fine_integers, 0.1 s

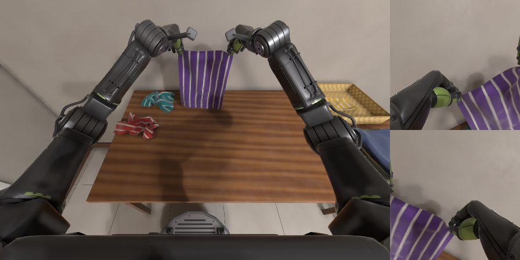R 697 -145 1106, 52 20 -83, 85 0 53, 0, tips 16 41 125, 23 51 126, 3 48 126, -13 47 121, -27 49 109. L 697 58 1108, 52 -21 -83, -85 -1 -53, 0, tips 15 -42 126, 22 -53 126, 4 -48 126, -12 -47 122, -28 -49 109. Base. Head 0 52. Camera 100 -1 1355, 61 0 -79, 0 -100 0
69733,-14526,110550,19177,20255,7675,0,1554,4066,12496,2250,5144,12584,338,4829,12624,-1282,4708,12114,-2712,4892,10932,69715,5823,110793,-19234,20225,-7801,0,1498,-4213,12573,2214,-5290,12645,422,-4845,12624,-1245,-4728,12161,-2766,-4904,10878,0,0,0,0,9060

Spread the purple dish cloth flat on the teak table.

69748,-14498,110536,19180,20255,7677,0,1691,6127,11673,2034,4020,12120,443,4154,12276,-1282,4703,12115,-2704,4889,10932,69697,5812,110796,-19234,20227,-7795,22,1707,-6505,11709,1984,-3808,12130,471,-4212,12306,-1245,-4722,12161,-2758,-4901,10878,1,0,0,19,9049
